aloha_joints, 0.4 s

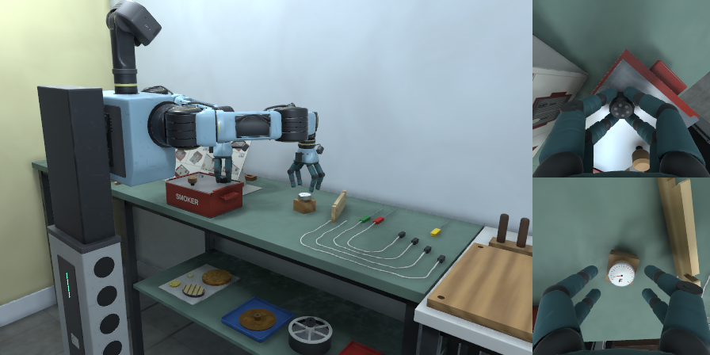R joints 91 38 -97 72 -88 84 -56, 574 -238 94, 1 0 -100, -1 -100 0, 60, tips 19 -38 131, 19 38 131, -19 38 131, -19 -38 131. L joints 95 19 -98 102 -87 82 -56, 409 2 106, 0 0 -100, -74 -67 0, 8, tips 21 11 130, 19 -14 130, -19 -10 131, -19 12 131. Torso joints 708. Base. Camera -567 -1089 502, 71 65 -26, 67 -74 1
[1.661, 0.328, -1.718, 1.776, -1.513, 1.438, -0.969, 0.07, 0.021, 0.011, 0.130, 0.019, -0.014, 0.130, -0.019, -0.010, 0.131, -0.019, 0.012, 0.131, 1.587, 0.666, -1.695, 1.262, -1.528, 1.459, -0.970, 0.54, 0.019, -0.038, 0.131, 0.019, 0.038, 0.131, -0.019, 0.038, 0.131, -0.019, -0.038, 0.131, 0.708, 0.000, 0.000, 0.000]

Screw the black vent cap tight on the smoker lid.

[1.708, 0.396, -1.676, 1.829, -1.463, 1.489, -0.990, 0.24, 0.019, 0.021, 0.130, 0.019, -0.022, 0.131, -0.019, -0.021, 0.130, -0.019, 0.021, 0.131, 1.587, 0.665, -1.695, 1.263, -1.529, 1.459, -0.970, 0.54, 0.019, -0.038, 0.131, 0.019, 0.038, 0.131, -0.019, 0.038, 0.131, -0.019, -0.038, 0.132, 0.708, 0.000, 0.000, 0.000]
